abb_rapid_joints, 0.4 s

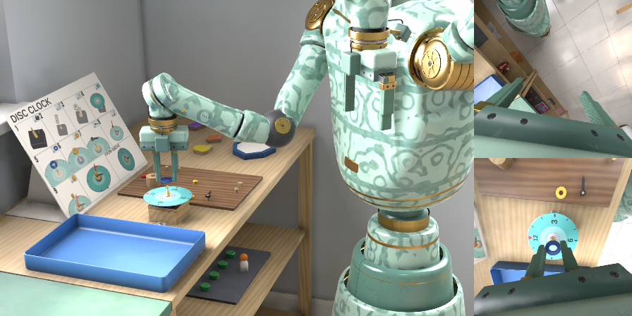R joints 46 -20 19 88 38 -158 -14, 538 -217 110, 0 0 -100, -90 44 0, 29. L joints 17 141 2 126 163 -85 49, 335 339 394, 0 0 -100, 0 100 0, 110. Torso joints 292. Base. Camera 1063 1480 825, -36 -86 -36, -92 40 -3
T_ROB_R: MoveAbsJ [46.4,-20.3,19.3,87.8,38.2,-158.4,-14.2], vmax, fine, tool0;
T_ROB_R: g_MoveTo 28.6;
T_ROB_L: MoveAbsJ [17.4,140.6,2.1,126.2,163.3,-84.7,49.4], vmax, fine, tool0;
T_ROB_L: g_MoveTo 110.0;
Set_torso [291.5];
Set_base [0.0,0.0,0.0];

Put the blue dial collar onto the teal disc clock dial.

T_ROB_R: MoveAbsJ [42.8,-16.1,14.8,85.2,38.9,-150.4,-15.8], vmax, fine, tool0;
T_ROB_R: g_MoveTo 0.0;
